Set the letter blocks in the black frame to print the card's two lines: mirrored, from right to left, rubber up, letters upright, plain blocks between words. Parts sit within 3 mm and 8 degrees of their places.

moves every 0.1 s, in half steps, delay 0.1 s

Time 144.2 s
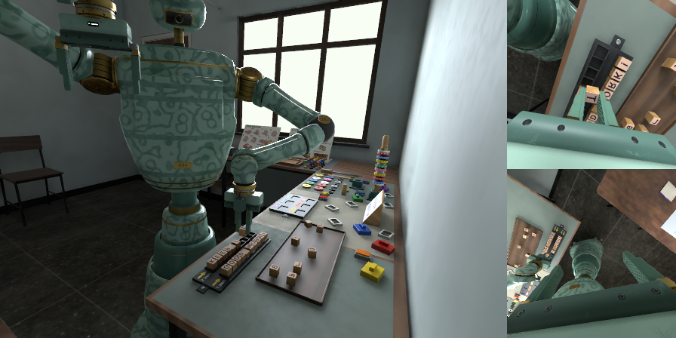C514 R426493383500600501404500473110e354445390 L496593424500600500593500463021e558512455

L491508506500520502500
L497504503500508500500
L498500500
hold
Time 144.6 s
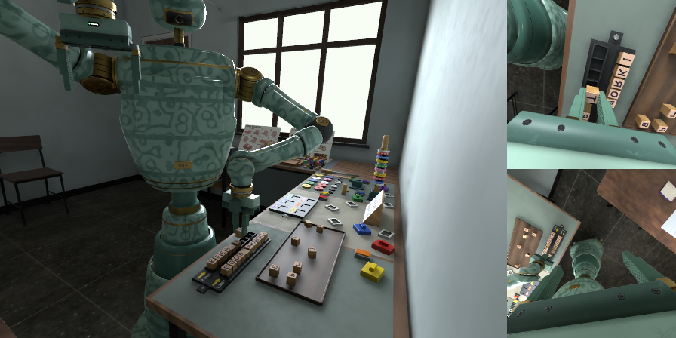C514 R426493383500600501404500473110e354445390 L495595425500600500587500450021e557513454

hold
hold
L500504500
L500512500
L498522502
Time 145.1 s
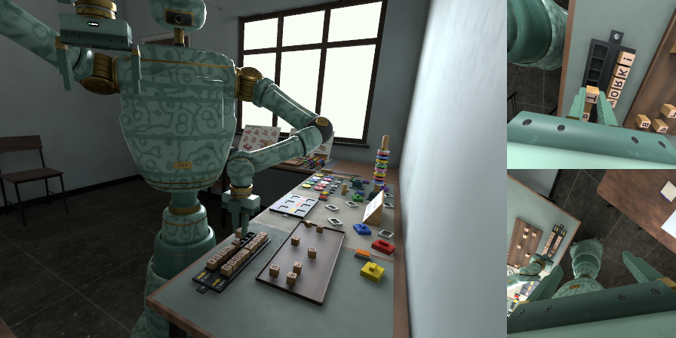C514 R426493383500600501404500473110e354445390 L494595425500600500587500450021e556513454

L500528502
L500522500
L500516500
L498514500
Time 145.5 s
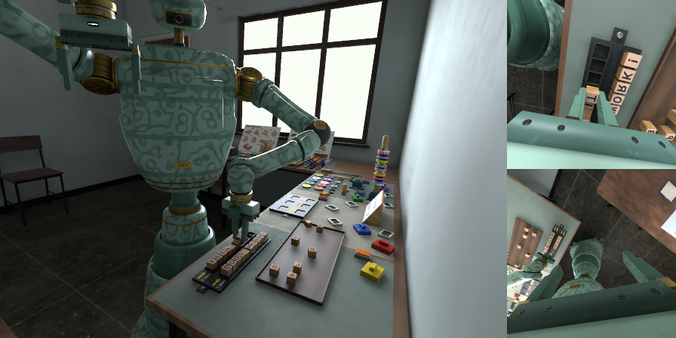C514 R426493383500600501404500473110e354445390 L494600425500600500587500450021e555516454

L500514500
hold
hold
L500502500500500500510
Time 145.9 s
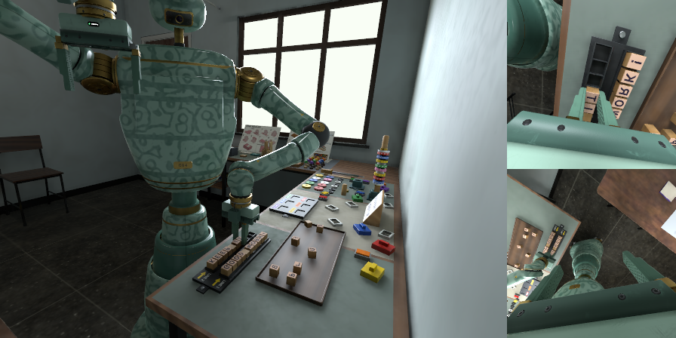C514 R426493383500600501404500473110e354445390 L494602425500600500587500450021e554517454

hold
hold
hold
L500494500
L500474500
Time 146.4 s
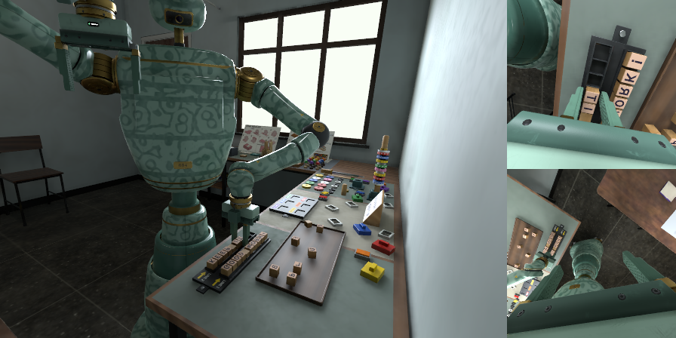C514 R426493383500600501404500473110e354445390 L494603425500600500587500450031e554517454

L502452502500498500500
L517450513500486500500
L536462525500470500500
L552472534500448500500
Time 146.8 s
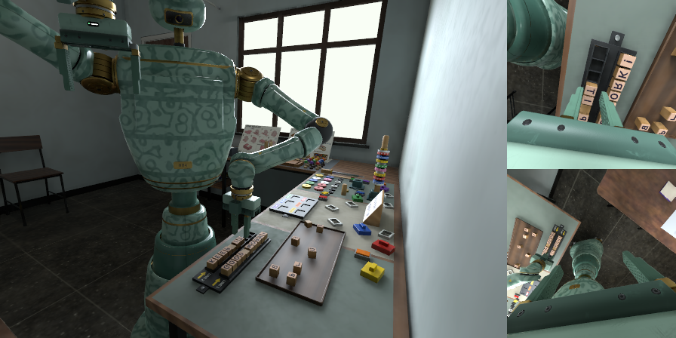C514 R426493383500600501404500473110e354445390 L496595426500600500589500454031e558513455

L562476540500432500500
L567480545500424500500
L567482545500424498500
L567484545502424498500
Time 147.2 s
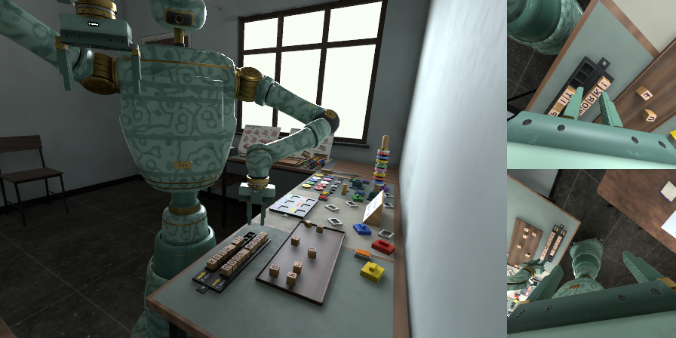C514 R426493383500600501404500473110e354445390 L509590434499600499600501499031e567506470

L568486543502422500500
L568490543500422500500
L569494545500424498500
L569496545500424498500
